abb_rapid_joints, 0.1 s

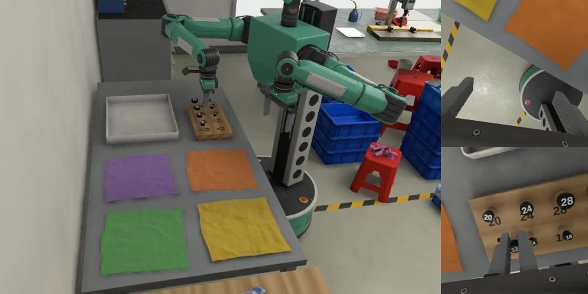R joints 96 16 -92 106 -85 89 -69, 486 29 139, 1 -1 -100, -36 -93 1, 11. L joints 109 80 -87 118 -76 107 -140, 439 428 257, 0 -1 -100, -1 -100 1, 110. Torso joints 560. Base. Camera 1269 1282 938, -47 -67 -57, -84 54 6
T_ROB_R: MoveAbsJ [95.5,15.9,-91.6,105.7,-85.5,88.9,-69.1], vmax, fine, tool0;
T_ROB_R: g_MoveTo 11.2;
T_ROB_L: MoveAbsJ [109.3,80.0,-87.0,118.1,-76.2,107.0,-140.1], vmax, fine, tool0;
T_ROB_L: g_MoveTo 110.0;
Set_torso [560.3];
Set_base [0.0,0.0,0.0];

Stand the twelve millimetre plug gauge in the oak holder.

T_ROB_R: MoveAbsJ [94.9,10.7,-91.8,104.6,-86.0,88.5,-65.9], vmax, fine, tool0;
T_ROB_R: g_MoveTo 7.6;
Set_base [0.0,-0.1,0.0];
